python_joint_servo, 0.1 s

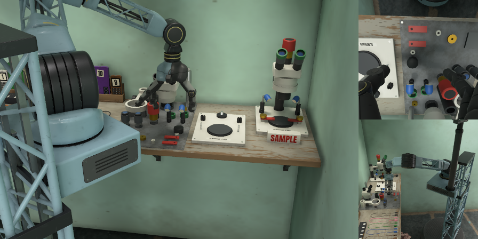R joints -72 68 -68 109 -106 -64 25, 627 273 124, 0 1 -100, -59 81 1, 114, tips 0 -73 177, 30 125 157, 0 64 178, -30 124 157. Torso joints 605. Base. Camera -305 -753 717, 62 66 -43, 73 -69 -1
arm.servo_j([-1.260, 1.182, -1.191, 1.901, -1.842, -1.112, 0.439])
arm.gripper.move(0.114)
arm.move_thumb(0.000, -0.073, 0.177)
arm.move_index(0.030, 0.125, 0.157)
arm.move_middle(0.000, 0.064, 0.178)
arm.move_ring(-0.030, 0.124, 0.157)
torso.move(0.605)
base.move(0.000, 0.000, 0.000)

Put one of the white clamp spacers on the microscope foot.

arm.servo_j([-1.224, 1.254, -1.136, 1.909, -1.757, -1.073, 0.464])
arm.gripper.move(0.097)
arm.move_thumb(0.000, -0.065, 0.176)
arm.move_index(0.030, 0.126, 0.156)
arm.move_middle(0.000, 0.053, 0.178)
arm.move_ring(-0.030, 0.124, 0.158)
